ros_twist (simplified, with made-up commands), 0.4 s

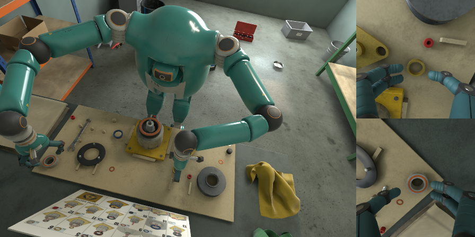R 593 -335 55, 0 0 -100, 72 -69 0, 58, tips 0 -38 136, 12 37 137, -12 37 137. L 492 159 34, 0 0 -100, 99 11 0, 45, tips 0 32 130, 12 -30 130, -12 -30 130. Base. Camera 774 139 766, -59 -4 -81, -23 97 12

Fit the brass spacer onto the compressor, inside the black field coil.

right_twist: {linear: {x: 0.000, y: 0.000, z: 0.000}, angular: {x: 0.00, y: 0.00, z: 0.00}}
right_gripper: {position: 0.058}
right_thumb: {thumb_x: 0.000, thumb_y: 0.000, thumb_z: 0.000}
right_index: {index_x: 0.000, index_y: 0.000, index_z: 0.000}
right_middle: {middle_x: 0.000, middle_y: 0.000, middle_z: 0.000}
left_twist: {linear: {x: 0.000, y: 0.001, z: -0.041}, angular: {x: 0.00, y: 0.00, z: 0.00}}
left_gripper: {position: 0.045}
left_thumb: {thumb_x: 0.000, thumb_y: 0.000, thumb_z: 0.000}
left_index: {index_x: 0.000, index_y: 0.000, index_z: 0.000}
left_middle: {middle_x: 0.000, middle_y: 0.000, middle_z: 0.000}
cmd_vel: {linear: {x: 0.000, y: 0.000}, angular: {z: 0.000}}
